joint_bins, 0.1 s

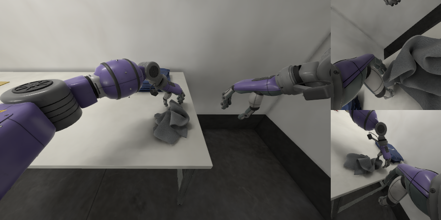R joints 128 78 -78 123 90 -60 12, 492 -228 928, 7 5 -100, 81 57 9, 43, tips 15 18 124, 21 76 126, 4 76 125, -12 77 122. L joints 121 16 -88 62 99 -49 -37, 672 -41 825, 21 0 -98, -26 96 -5, 57, tips 15 -11 124, 21 -83 125, 4 -83 125, -13 -83 122. Torso joints 277. Base. Head 0 40. Camera 209 0 1168, 76 0 -64, 0 -100 0

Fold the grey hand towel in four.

128 128 128 128 128 128 128 115 128 128 128 128 128 128 128 128 128 128 128 128 128 128 128 128 128 128 128 151 128 127 128 128 128 128 128 128 128 128 129 128 128 128 128 128 128 128
